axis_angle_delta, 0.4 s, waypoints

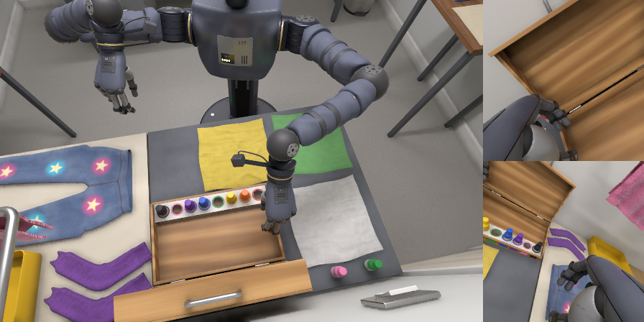R 440 -240 273, 0 0 -100, 100 0 0, 38, tips 15 20 125, 24 73 125, 6 73 125, -10 40 66, -22 39 59. L 685 156 152, 8 -15 -99, -96 -26 -4, 34, tips 15 -22 124, 24 -72 125, 6 -71 125, -10 -40 66, -22 -39 60. Base. Camera 852 120 863, -41 -6 -91, -12 99 -1

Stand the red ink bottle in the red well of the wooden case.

right position: 0.0 0.0 0.0; gripper: 3.8; thumb: 0.0 0.0 0.0; index: 0.0 0.0 0.0; middle: 0.0 0.0 0.0; ring: 0.0 0.0 0.0; little: 0.0 0.0 0.0
left position: 2.5 10.2 -0.2; rotation: -0.37 -0.20 0.91 25.1; gripper: 3.4; thumb: 0.0 0.0 0.0; index: 0.0 0.1 0.0; middle: 0.0 0.1 0.0; ring: 0.0 0.0 0.0; little: 0.0 0.0 0.0
base: 0.0 0.0 0.0
